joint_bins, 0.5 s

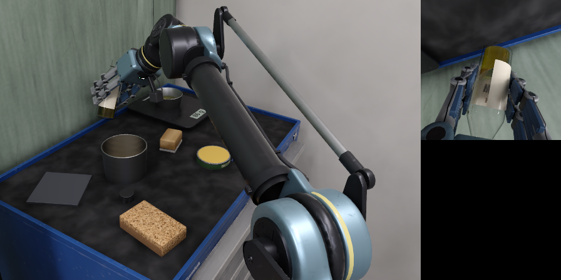R joints 39 49 77 37 59 -22, 1143 -553 96, 71 8 -70, 30 87 40, 48. Camera 510 121 515, 38 -77 -51, -88 -48 6

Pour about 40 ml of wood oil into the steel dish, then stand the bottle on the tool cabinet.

122 110 150 121 111 69 77
